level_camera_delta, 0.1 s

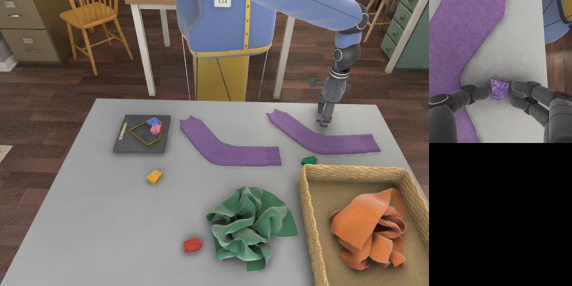R 402 715 805, 0 100 0, 30 0 95, 36, tips 0 -30 158, 15 29 160, -15 29 161. Camera 726, 0 73 69, 100 0 0

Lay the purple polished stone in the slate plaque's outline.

R500500500500500500493t500506500i500495499m500495499
